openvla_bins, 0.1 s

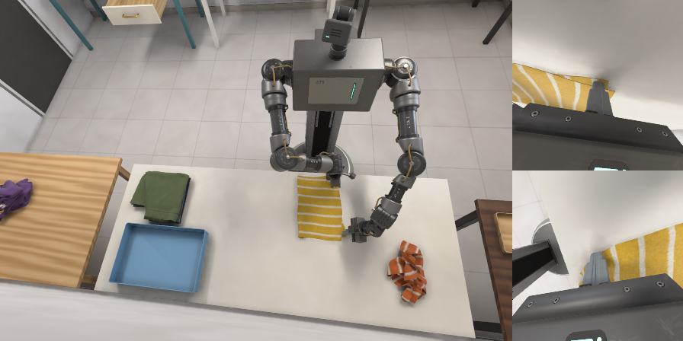R 427 69 1527, 29 43 86, -10 90 -42, 0. L 437 308 1414, -39 33 86, -5 92 -38, 0. Base. Camera 2270, -12 -42 -90

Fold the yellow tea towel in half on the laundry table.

128 128 128 128 128 128 10 128 128 128 128 128 128 6 128 128 128
